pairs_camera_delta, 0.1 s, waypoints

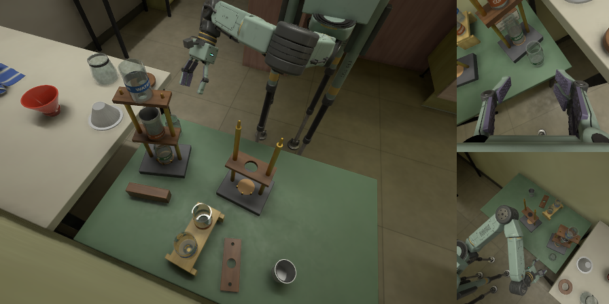R -128 -239 802, -36 87 35, -70 -49 52, 77. Base. Camera 1476, 4 -54 -84

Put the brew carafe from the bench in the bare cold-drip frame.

position x=-25 y=+10 z=+13 rotation rx=-1.2 ry=-10.8 rz=-7.7 | base forward=+0 left=+0 turn_left=+0.0
